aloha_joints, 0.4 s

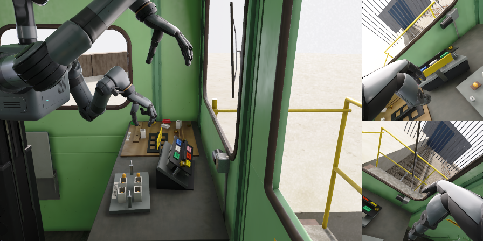R joints 80 65 -35 95 -108 100 -139, 562 -151 519, 0 0 -100, 100 0 0, 96, tips 17 -13 122, 29 106 123, 6 107 125, -18 107 121. L joints 6 27 -37 142 -4 -107 49, 425 139 217, -1 4 -100, -99 -12 1, 37, tips 17 -20 124, 26 -73 125, 6 -74 125, -13 -40 66. Torso joints 776. Base. Camera 655 -1095 639, -5 95 -31, 100 6 1
[0.111, 0.479, -0.650, 2.475, -0.074, -1.866, 0.861, 0.39, 0.017, -0.020, 0.124, 0.026, -0.073, 0.125, 0.006, -0.074, 0.125, -0.013, -0.040, 0.066, 1.398, 1.130, -0.603, 1.655, -1.881, 1.738, -2.429, 1.00, 0.017, -0.013, 0.122, 0.029, 0.106, 0.123, 0.006, 0.107, 0.125, -0.018, 0.107, 0.121, 0.776, 0.000, 0.000, 0.000]

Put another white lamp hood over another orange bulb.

[-0.036, 0.587, -0.295, 2.492, 0.162, -1.703, 0.624, 0.39, 0.017, -0.019, 0.124, 0.026, -0.074, 0.125, 0.006, -0.074, 0.125, -0.013, -0.040, 0.066, 1.399, 1.129, -0.604, 1.654, -1.882, 1.738, -2.430, 1.00, 0.017, -0.013, 0.122, 0.029, 0.106, 0.124, 0.006, 0.107, 0.125, -0.018, 0.107, 0.121, 0.776, 0.000, 0.000, 0.000]
